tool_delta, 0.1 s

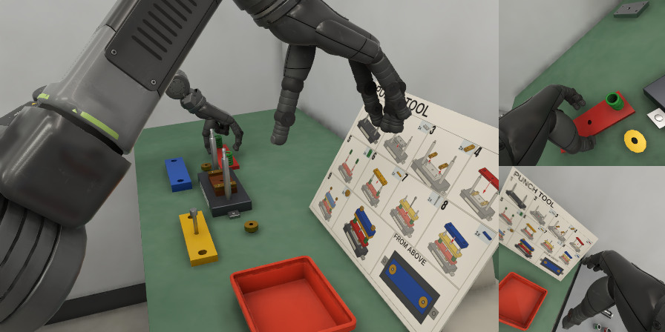R 77 155 446, 0 100 0, 96 0 26, 96, tips 15 -12 123, 21 106 124, 4 106 125, -13 107 122, -28 104 102. L -109 448 1164, 0 100 0, -97 0 -26, 59, tips 15 -10 124, 24 -84 125, 7 -84 125, -10 -41 58, -22 -40 52. Base. Camera 483, -3 40 92, 100 7 0

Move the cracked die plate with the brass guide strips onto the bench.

R499500500500500500500 L509505450500500500511t500505500i500495500m500494500r500501505l500501504 B500500500
